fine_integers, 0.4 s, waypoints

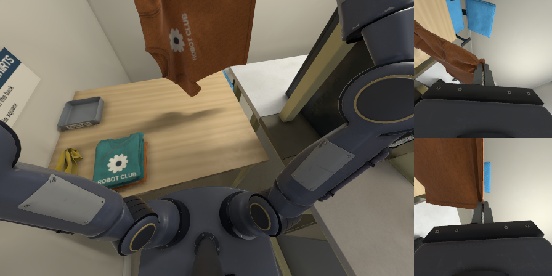R 615 -191 523, 87 16 -47, 46 12 88, 3. L 558 123 549, 82 -37 -43, 49 8 87, 3. Base. Head -5 58. Camera 41 -6 586, 53 -5 -85, -9 -100 0
61486,-19080,52327,14004,17401,10117,261,55828,12321,54901,15566,13567,5466,253,0,0,0,-858,10130

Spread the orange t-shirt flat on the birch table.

62535,-19478,49115,14235,17638,9865,0,56665,12816,54889,15492,13277,5760,0,0,9,2,-860,10129
